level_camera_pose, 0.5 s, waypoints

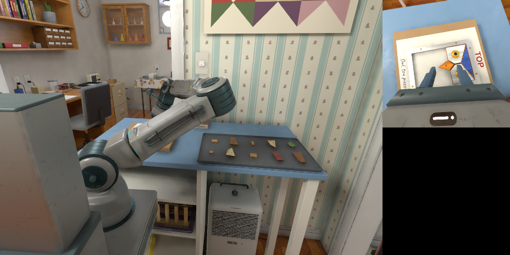R -192 358 939, -48 86 18, 25 -6 97, 53. Base. Camera 421, 0 36 93, 100 0 0
R452589485452586518525494597053 B500500500

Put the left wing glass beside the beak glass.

R481587475465584541571496570087
